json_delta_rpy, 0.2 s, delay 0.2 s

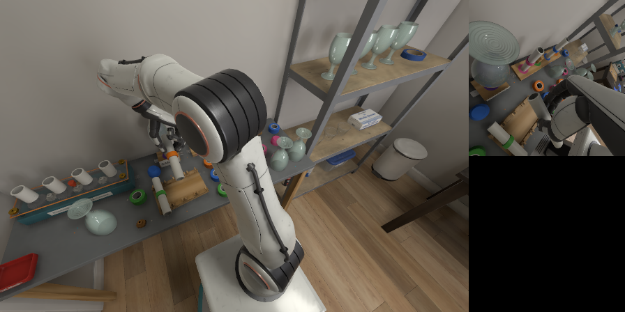R 558 142 242, -25 23 -94, 22 -93 -29, 25, tips 23 45 175, 33 93 177, 8 90 179, -14 61 80, -31 59 73. Base. Camera 11 124 763, 58 -28 -76, -44 -90 0

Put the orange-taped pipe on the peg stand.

{"arm": {"position": {"x": 12.0, "y": -38.0, "z": 26.7}, "rotation": {"roll": 1.1, "pitch": -5.9, "yaw": 1.4}, "grip": 0.08}}
